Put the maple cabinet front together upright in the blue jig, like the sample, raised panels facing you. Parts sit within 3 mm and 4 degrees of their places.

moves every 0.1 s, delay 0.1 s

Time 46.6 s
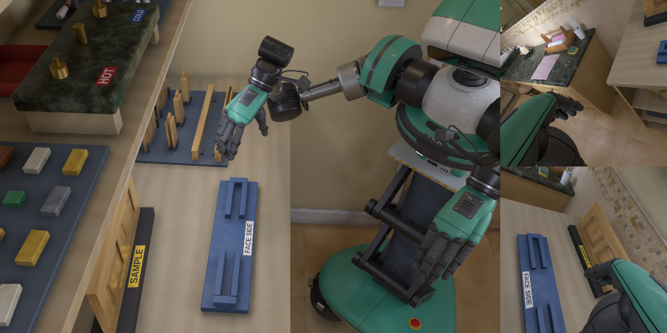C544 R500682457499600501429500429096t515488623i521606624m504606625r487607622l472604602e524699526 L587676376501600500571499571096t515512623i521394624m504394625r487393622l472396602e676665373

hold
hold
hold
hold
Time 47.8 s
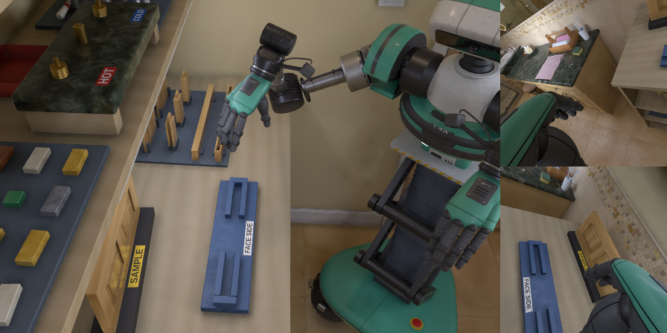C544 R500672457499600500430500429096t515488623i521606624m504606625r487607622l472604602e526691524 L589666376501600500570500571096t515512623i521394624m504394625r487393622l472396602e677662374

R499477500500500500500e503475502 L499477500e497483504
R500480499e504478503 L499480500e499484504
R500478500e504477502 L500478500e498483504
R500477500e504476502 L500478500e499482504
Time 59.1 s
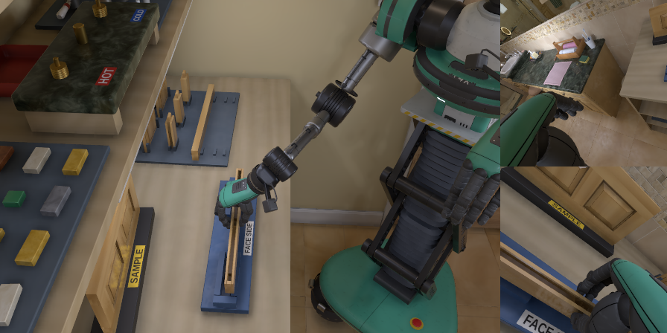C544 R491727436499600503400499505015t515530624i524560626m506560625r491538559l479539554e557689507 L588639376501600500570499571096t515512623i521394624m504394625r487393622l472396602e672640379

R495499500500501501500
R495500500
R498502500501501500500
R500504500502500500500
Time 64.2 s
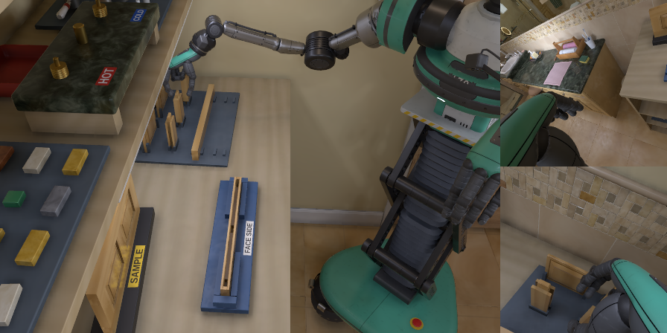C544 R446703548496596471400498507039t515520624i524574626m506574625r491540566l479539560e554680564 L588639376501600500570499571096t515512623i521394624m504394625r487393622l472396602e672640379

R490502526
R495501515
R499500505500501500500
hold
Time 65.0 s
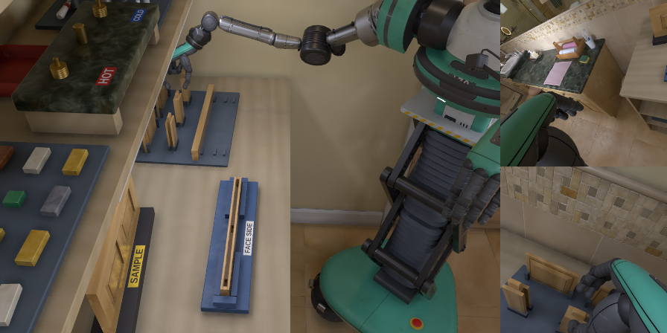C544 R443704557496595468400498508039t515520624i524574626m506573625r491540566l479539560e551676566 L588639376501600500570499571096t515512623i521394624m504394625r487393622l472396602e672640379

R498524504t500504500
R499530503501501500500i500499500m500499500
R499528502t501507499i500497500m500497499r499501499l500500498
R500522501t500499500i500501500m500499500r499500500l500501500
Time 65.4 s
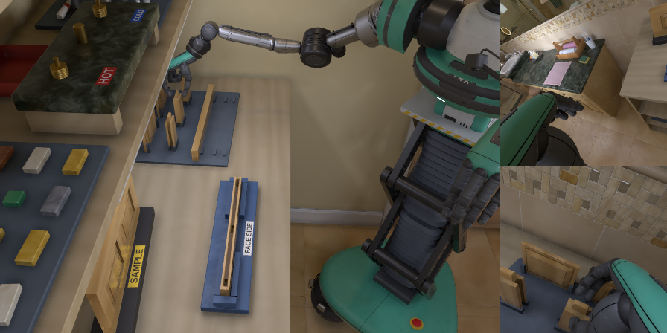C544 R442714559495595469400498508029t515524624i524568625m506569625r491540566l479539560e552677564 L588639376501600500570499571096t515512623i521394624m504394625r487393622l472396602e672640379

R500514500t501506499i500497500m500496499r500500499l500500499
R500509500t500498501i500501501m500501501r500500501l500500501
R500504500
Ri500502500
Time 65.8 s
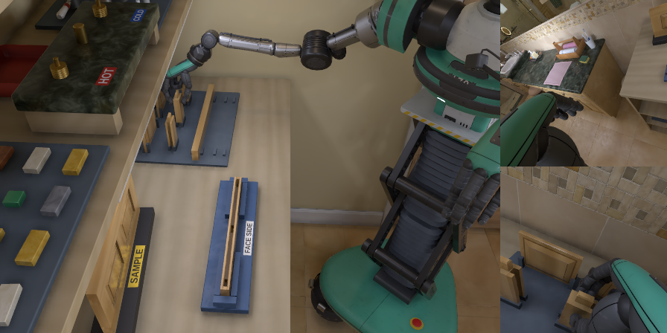C544 R442720559495595469400498508023t516528624i524567625m506566625r490540565l478539559e552678563 L588639376501600500570499571096t515512623i521394624m504394625r487393622l472396602e672640379

hold
hold
Rt500509500i498496500m498496501
Rt502516497i498492498m498492497
Rt502517496i499492498m499492497
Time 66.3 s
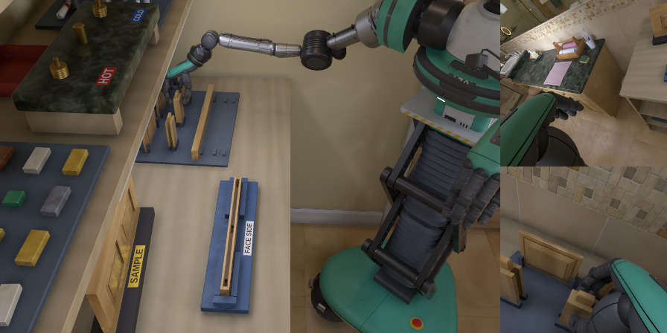C544 R442720559495595469400498508026t515527625i523568625m506568626r490540566l478539560e552678563 L588639376501600500570499571096t515512623i521394624m504394625r487393622l472396602e672640379

Rt503518494i500492497m500492496
Rt502518494i500492498m500492497
Rt501519493
Ri499492497
Rm500492496
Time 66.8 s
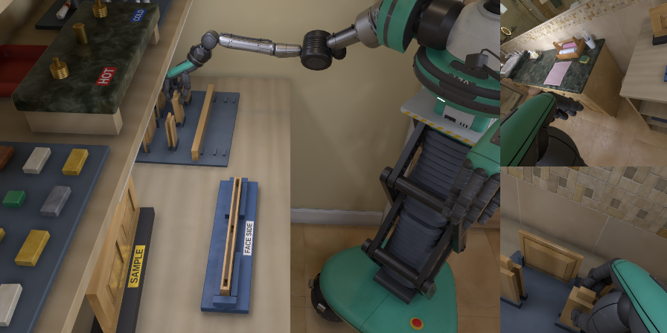C544 R442720559495595469400498508015t516534624i523565625m504564625r490540566l478539560e552678563 L588639376501600500570499571096t515512623i521394624m504394625r487393622l472396602e672640379

Ri499491497
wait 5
R499498500
hold
hold
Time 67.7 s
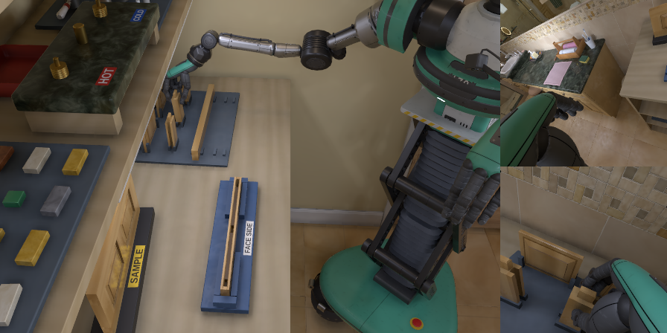C544 R442720559495595469400498508015t516535624i523565624m503564625r490540566l478539560e552678563 L588639376501600500570499571096t515512623i521394624m504394625r487393622l472396602e672640379

hold
R501485499
R502471496
R507467481e507501507
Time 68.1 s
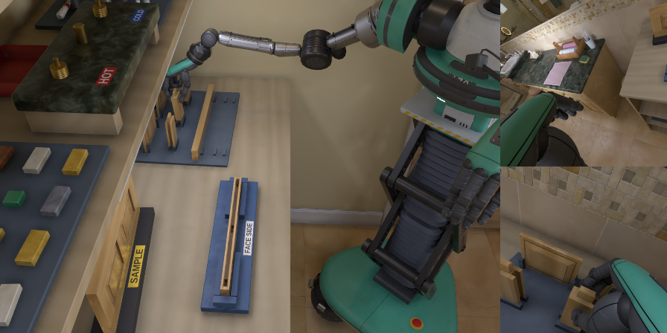C544 R442716559495595469400498508015t516535624i523565624m503564624r490540566l478539560e552678563 L588639376501600500570499571096t515512623i521394624m504394625r487393622l472396602e672640379

R515476464
R520485452
R521490449500499499500
R521492448
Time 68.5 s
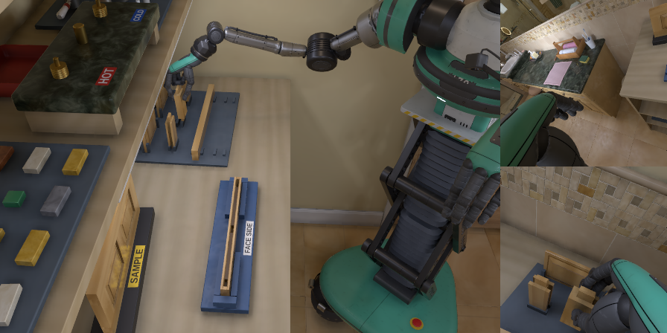C544 R448707544495595469400497508015t516535624i523565624m503564624r490540566l478539560e556681564 L588639376501600500570499571096t515512623i521394624m504394625r487393622l472396602e672640379

R521492448
R521492448
R520492448
R520492448
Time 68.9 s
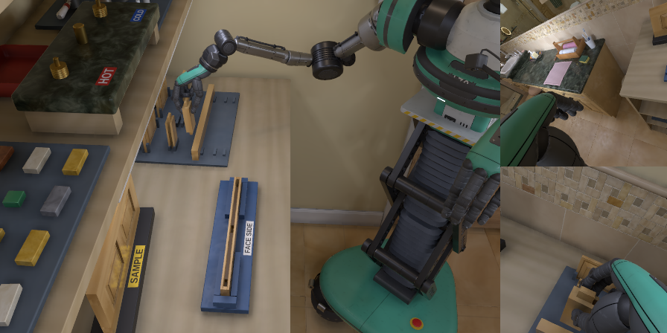C544 R456705526495595469400498508015t516535624i523565624m503564624r490540566l478539560e559686561 L588639376501600500570499571096t515512623i521394624m504394625r487393622l472396602e672640379

R520492447
R520493447
R519493447
R518494447500499500500
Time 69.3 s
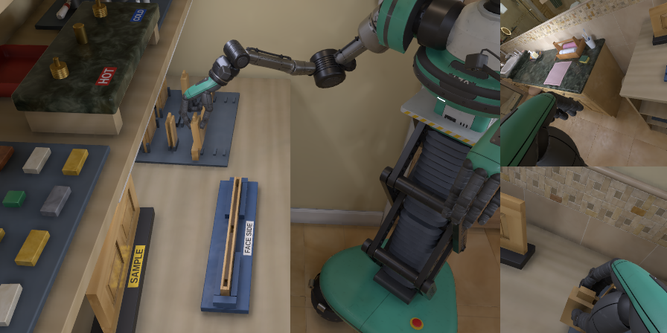C544 R464702504495595469400498508015t516535624i523565624m503564624r490540566l478539560e560689555 L588639376501600500570499571096t515512623i521394624m504394625r487393622l472396602e672640379

R517495446
R516496446499499500500
R515496446
R514497445
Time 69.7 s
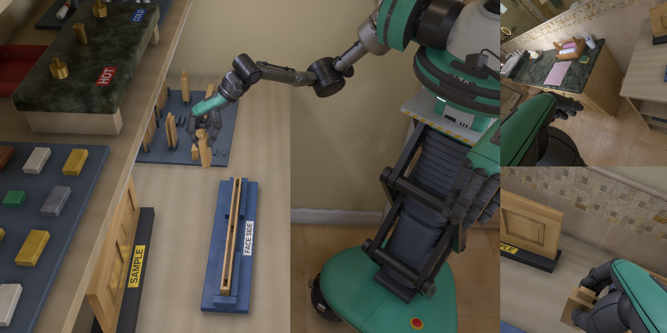C544 R472700480496595468400498507015t516535624i523565624m503564624r490540566l478539560e557691545 L588639376501600500570499571096t515512623i521394624m504394625r487393622l472396602e672640379

R513498445
R512499445500499500500
R512499445
R511500444
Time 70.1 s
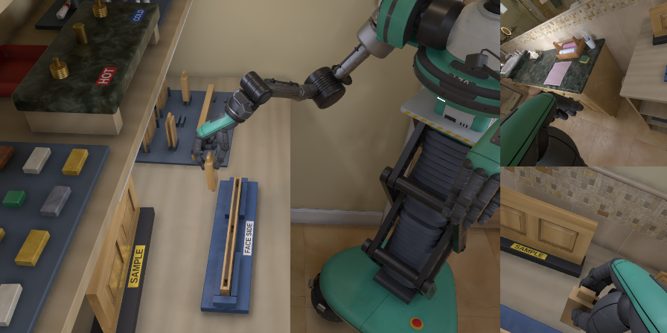C544 R477700457496595468400498506015t516535624i523565624m503564624r490540566l478539560e555691531 L588639376501600500570499571096t515512623i521394624m504394625r487393622l472396602e672640379

R510500444
R509501444
R509501444
R509502444
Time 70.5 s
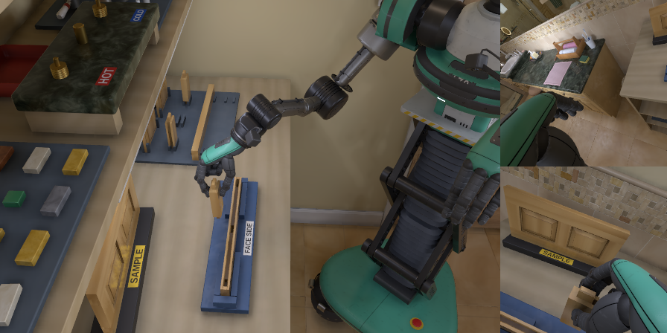C544 R481700438496595468400498506015t516535624i523565624m503564624r490540566l478539560e553688515 L588639376501600500570499571096t515512623i521394624m504394625r487393622l472396602e672640379

R509501444e494480465
R509501445499499500500e488473471
R507501447e486467473
R506502452e491468471
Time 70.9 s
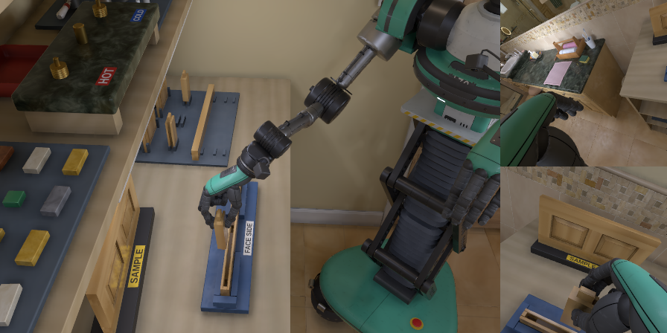C544 R485701412497595468400498505015t516535624i523565624m503564624r490540566l478539560e551680500 L588639376501600500570499571096t515512623i521394624m504394625r487393622l472396602e672640379

R506504459e500473469
R505509471e506484475
R503511482e506490483
R501510493e503497493
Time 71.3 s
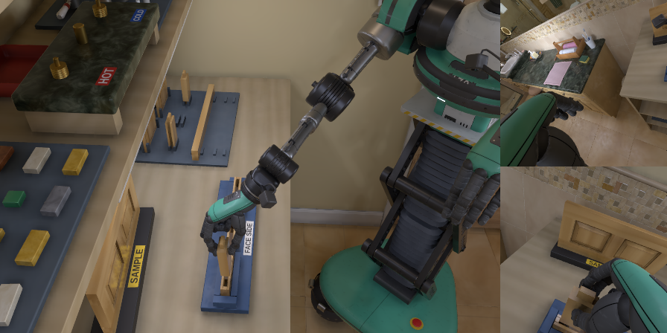C544 R487704396497595467400499505015t516535624i523565624m503564624r490540566l478539560e551669488 L588639376501600500570499571096t515512623i521394624m504394625r487393622l472396602e672640379

L500499501
R500500500
hold
hold
R500501501500500502500
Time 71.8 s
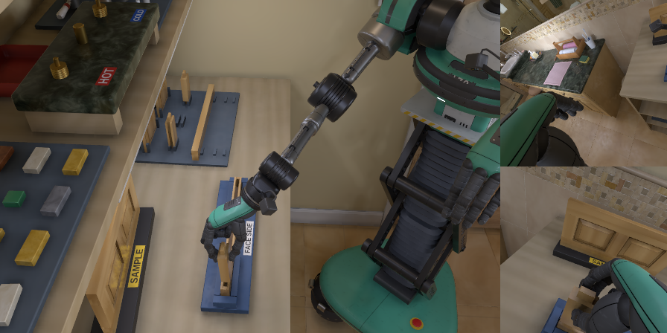C544 R487706395497594467400499505015t516535624i523565624m503564624r490540566l478539560e551668486 L588639376501600500570499571096t515512623i521394624m504394625r487393622l472396602e672640379

R499503501499498503500
R499505502497497504500
R499506501
R500506501499499502500
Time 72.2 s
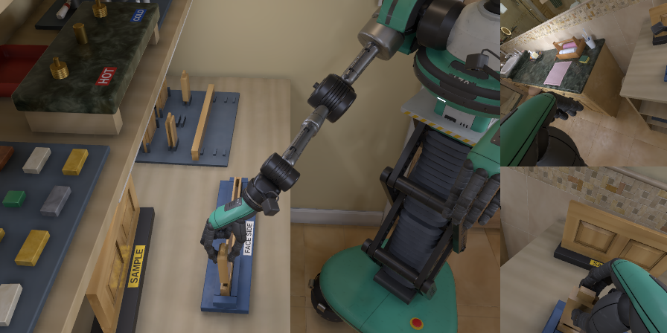C544 R487707395495594465400495502015t516535624i523565624m503564624r490540566l478539560e551670488 L588639376501600500570499571096t515512623i521394624m504394625r487393622l472396602e672640379

R500506500
R500506500
R500505500
R500505501
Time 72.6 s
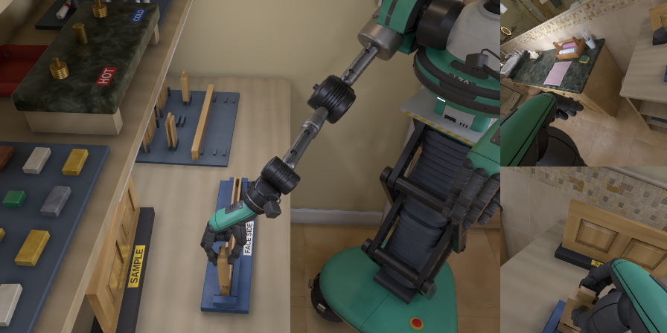C544 R487710395493593465400494502015t516535624i523565624m503564624r490540566l478539560e552671489 L588639376501600500570499571096t515512623i521394624m504394625r487393622l472396602e672640379

R500505501
R500505500
R500504500
R500503500
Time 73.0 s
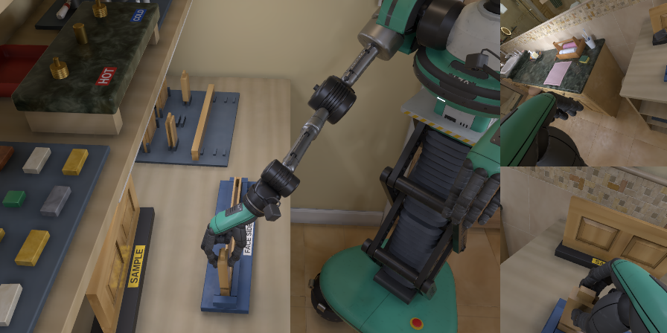C544 R487712396494593465400494502015t516535624i523565624m503564624r490540566l478539560e552672489 L588639376501600500570499571096t515512623i521394624m504394625r487393622l472396602e672640379

R500503500
R500503500
hold
hold
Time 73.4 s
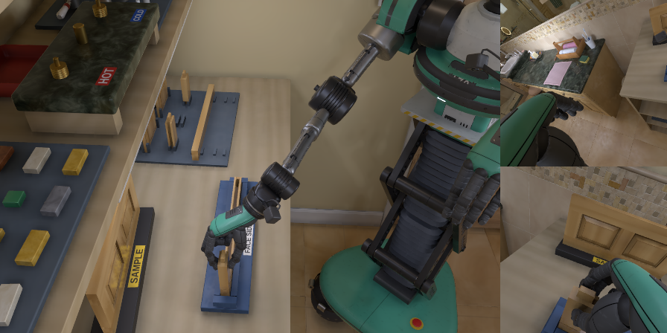C544 R487713395494593465400494502015t516535624i523565624m503564624r490540566l478539560e552672489 L588639376501600500570499571096t515512623i521394624m504394625r487393622l472396602e672640379

hold
hold
R500501501499500500500
R500502501
R500503501
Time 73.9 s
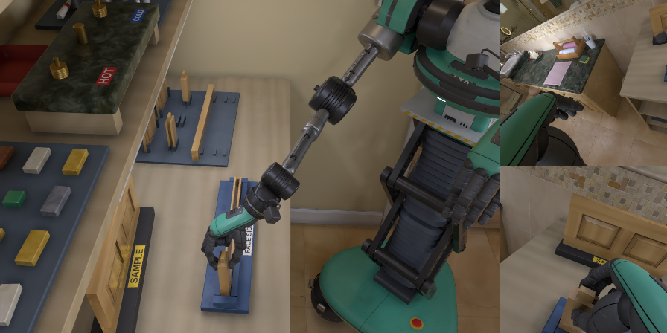C544 R487713396494593464400494502015t516535624i523565624m503564624r490540566l478539560e552672489 L588639376501600500570499571096t515512623i521394624m504394625r487393622l472396602e672640379

R500504501
R500504500
hold
R500504500
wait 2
Rt501511496i500494498m500495498
R500503501t500502500i500499500m500499500
Rt500499500i500501500m500501500
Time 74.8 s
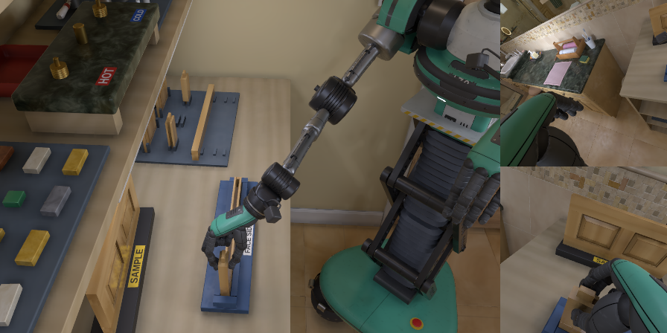C544 R487714396493593463400493501015t516535624i523565624m503564624r490540566l478539560e553672489 L588638376501600500570499571096t515512623i521394624m504394625r487393622l472396602e672640379

Rt500499500i500502500m500501500
Rt500499500i500502500m500502500
R500497500t500498500i500503500m500503500
R500484500t499489500i500508500m500508500
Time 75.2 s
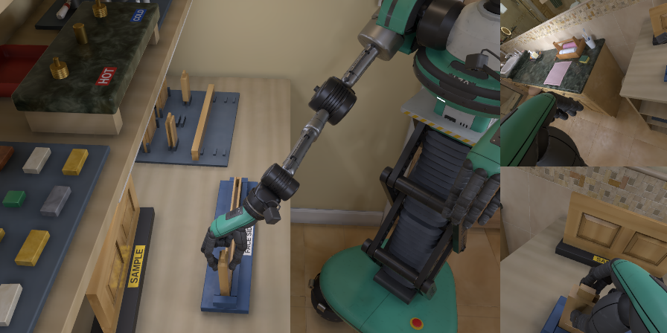C544 R487715396494593464400494502019t516532624i523568625m503566624r490540566l478539560e553673490 L588639376501600500570499571096t515512623i521394624m504394625r487393622l472396602e672640379

R499470503t499488500m502508500
R494467517501501500500i501504501m502505501
R489473533503501500500i501500501m502501501
R484486546505501499500
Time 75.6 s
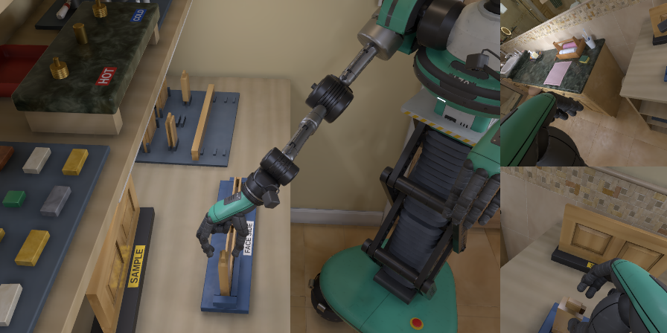C544 R486705398493593464400494502038t515522624i523575625m505574625r490540566l478539560e551672491 L588639376501600500570499571096t515512623i521394624m504394625r487393622l472396602e672640379

R482495552505500499500m501500500
R480502555505501499500
R480503555505501499500e489508540
R481503554505501499500e489505539
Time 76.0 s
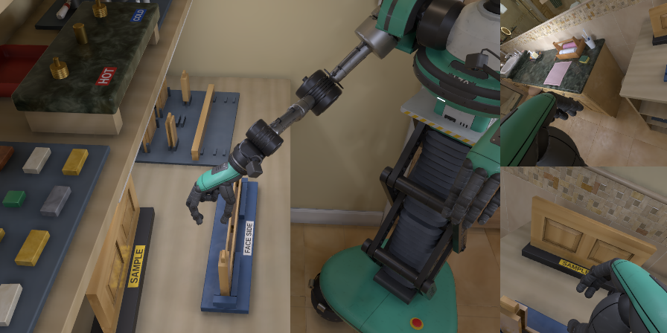C544 R478702421493596471400494503038t515520624i524574626m506574625r490540566l478539560e546677505 L588639376501600500570499571096t515512623i521394624m504394625r487393622l472396602e672640379

R481502554505501499500
R481502554505501499500
R481502555504501499500
R481502555504501499500
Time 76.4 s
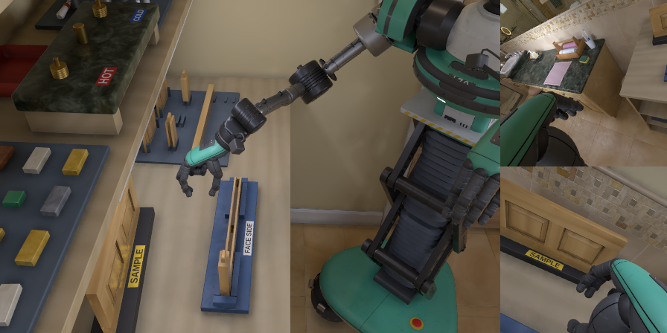C544 R470703443494597478400495504038t515520624i524574626m506574625r490540566l478539560e542679520 L588639376501600500570499571096t515512623i521394624m504394625r487393622l472396602e672640379

R481502554505501499500
R481502554505501499500
R481503554505501499500e497492534
R481502555505501499500
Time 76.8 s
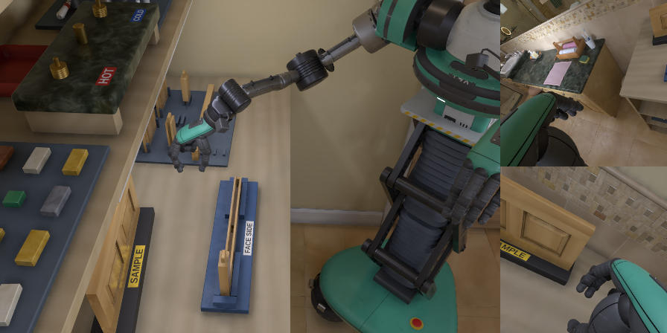C544 R463704462495598483400495505038t515520624i524574626m506574625r490540566l478539560e541678535 L588638376501600500570499571096t515512623i521394624m504394625r487393622l472396602e672640379

R481502555505501499500
R481502554505501499500
R481502554505501499500
R481502554505501499500
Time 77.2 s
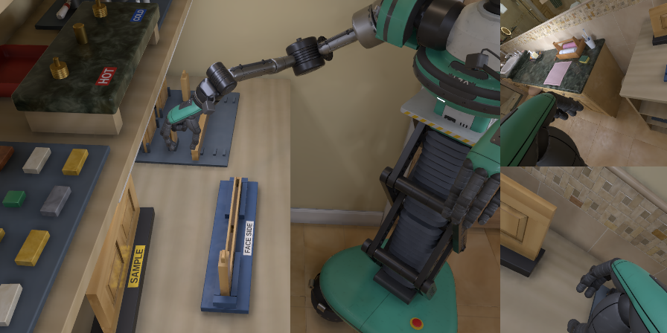C544 R454705487496600491400496506038t515520624i524574626m506574625r490540566l478539560e541675547 L588638376501600500570499571096t515512623i521394624m504394625r487393622l472396602e672640379

R481503554505501499500
R481503554504502499500
R482502553504502499500
R484502549504501500500
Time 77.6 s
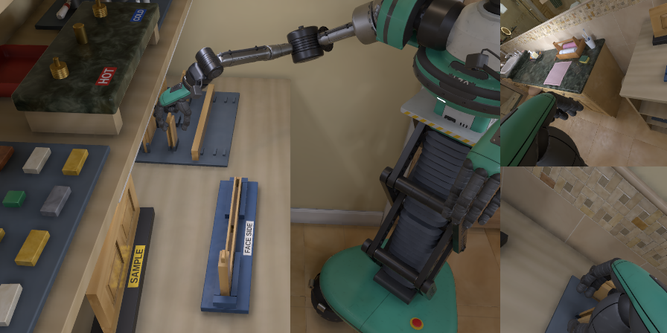C544 R446706510497600497400497508038t515520624i524574626m506574625r490540566l478539560e541670557 L588639376501600500570499571096t515512623i521394624m504394625r487393622l472396602e672640379

R485502543504501500500e500488513
R488502535504501500500
R491500527
R495500515
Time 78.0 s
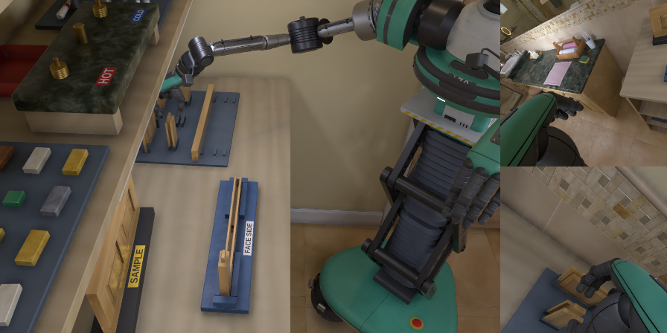C544 R441707525498600502400497509038t515520624i524574626m506574625r490540566l478539560e542666562 L588638376501600500570499571096t515512623i521394624m504394625r487393622l472396602e672640379

R498500506501500500500
hold
hold
R501509498499499500500t500502500i500497500m500497500
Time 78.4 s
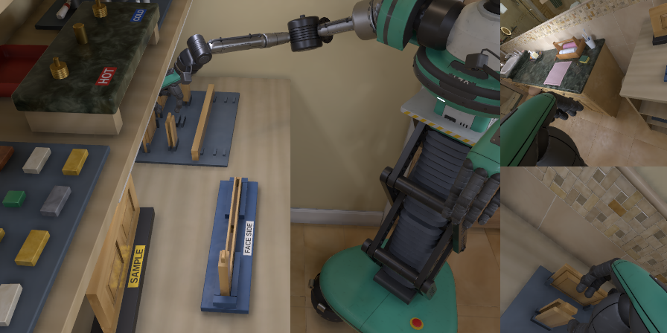C544 R440707529498600504400497509038t515520624i524574626m506574625r490540566l478539560e541665563 L588639376501600500570499571096t515512623i521394624m504394625r487393622l472396602e672640379

R501518497499499499500t500504500i500495500m500495500
R501525497499499499500
R500525498t500500501i500499500m500499500
R500522499t500504499i500497499m500498499r500500499l501500499
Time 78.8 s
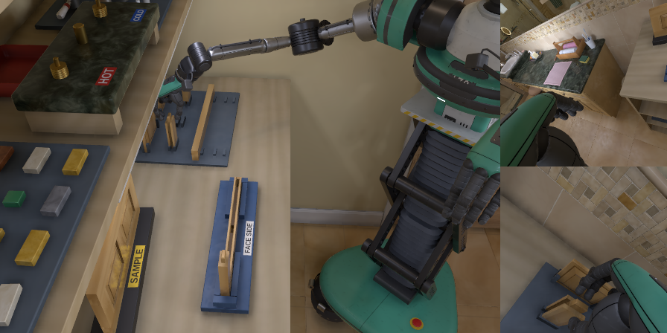C544 R440714528498600502400498507030t515524624i524569626m506569625r490540566l478539560e542667561 L588638376501600500570499571096t515512623i521394624m504394625r487393622l472396602e672640379

R500516500t500501500i500499500m500499500r500500501l501500500
R500509500t500504500i500497500m500498500r500500499
R500505501t500508498i499496499m500496499r500500498l500500498
R500502500t500501500i500499500m500499500r500501500l499500500
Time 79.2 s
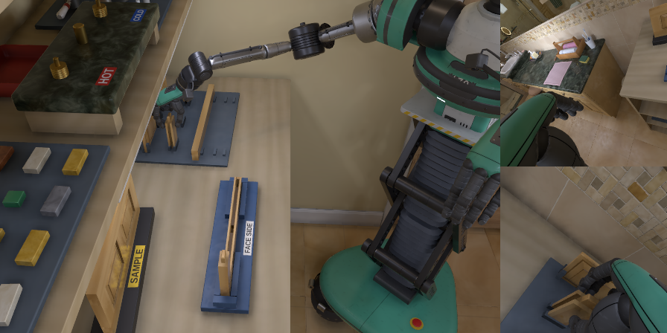C544 R440720528498600502400498507026t515526624i524567625m506568625r490540566l479539560e543669560 L588639376501600500570499571096t515512623i521394624m504394625r487393622l472396602e672640379

Rt500498500i500502500m500501500r500500501l500500501
Rl500500501
hold
hold
Rt500506501i498496500m498496501
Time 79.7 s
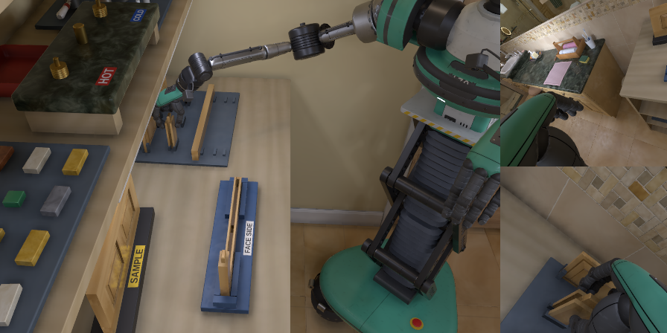C544 R440720528498600502400498507027t515526624i524568625m506568625r490540566l478539560e543670560 L588639376501600500570499571096t515512623i521394624m504394625r487393622l472396602e672640379

Rt501514498i498492498m498492497
Rt502515497i499492498m498492497
Rt502517495i500492497m500492496
Rt502518494i500492497m500492496
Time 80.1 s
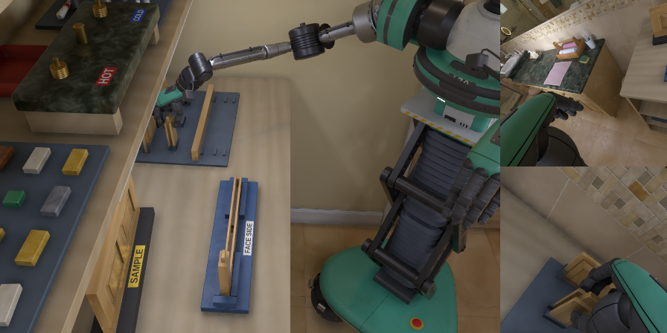C544 R440720528498600502400498507016t516533624i522564624m504563624r490540566l478539560e543670560 L588639376501600500570499571096t515512623i521394624m504394625r487393622l472396602e672640379

Rt501518494
hold
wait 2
R501485499
R503471495
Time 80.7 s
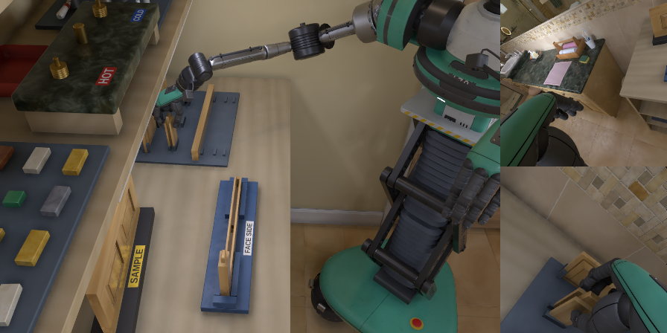C544 R440720528499600502400498507015t516533624i523563624m504563623r490540566l478539560e543670560 L588639376501600500570499571096t515512623i521394624m504394625r487393622l472396602e672640379

R510467481
R518474466
R524481454
R525485450
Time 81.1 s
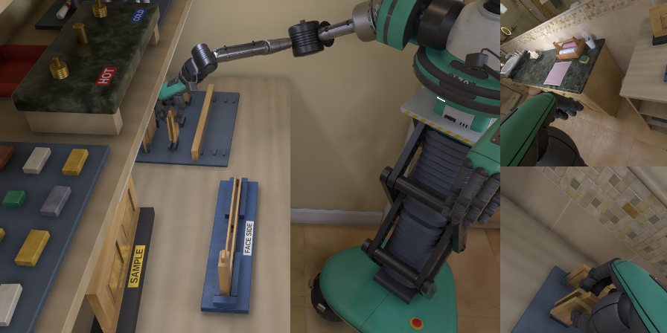C544 R445709519498600502400498507015t516533624i523563624m504563623r490540566l478539560e542668561 L588638376501600500570499571096t515512623i521394624m504394625r487393622l472396602e672640379

R526489450
R526490450
R526491450
R526492449500499499500e495506476
